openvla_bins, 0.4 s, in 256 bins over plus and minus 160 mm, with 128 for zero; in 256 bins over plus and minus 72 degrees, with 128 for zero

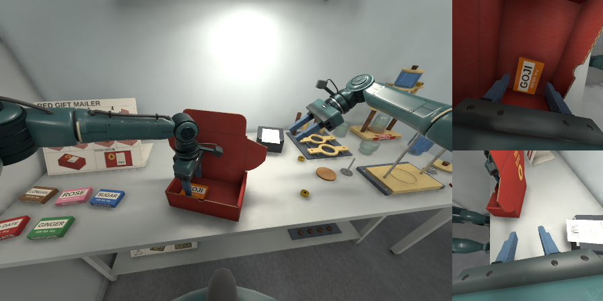R 231 -59 546, -74 57 36, -7 -60 80, 44. L -107 107 546, 0 79 61, -24 59 -77, 72. Base. Camera 472, 0 -80 -60

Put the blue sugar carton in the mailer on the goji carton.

128 128 128 128 128 128 101 84 99 102 127 126 126 194 128 128 128
